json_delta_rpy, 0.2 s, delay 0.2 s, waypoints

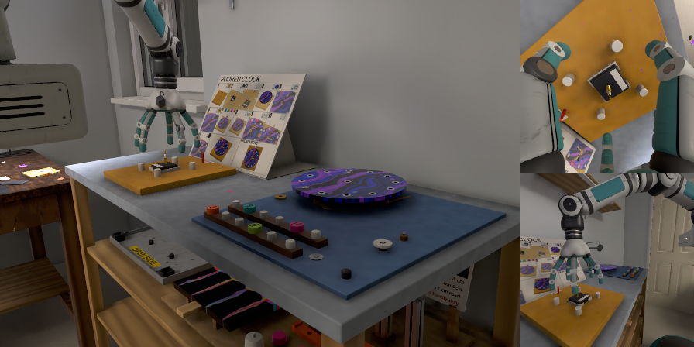R 537 511 95, -9 0 -100, -5 100 1, 151, tips 0 -82 147, 80 -26 147, 50 68 147, -50 68 147, -81 -26 147. Base. Camera 28 -587 295, 58 77 -24, 79 -61 -4

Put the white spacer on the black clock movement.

{"arm": {"position": {"x": -0.7, "y": -50.0, "z": 0.0}, "rotation": {"roll": -0.3, "pitch": -0.8, "yaw": 0.0}, "grip": 0.78, "thumb": {"thumb_x": 0.0, "thumb_y": 10.6, "thumb_z": 0.0}, "index": {"index_x": -16.2, "index_y": 5.1, "index_z": 0.0}, "middle": {"middle_x": -10.1, "middle_y": -14.5, "middle_z": 0.0}, "ring": {"ring_x": 10.0, "ring_y": -13.3, "ring_z": 0.0}, "little": {"little_x": 16.7, "little_y": 5.1, "little_z": 0.1}}, "base": {"forward": 0.0, "left": 0.3, "turn_left": 0.0}}
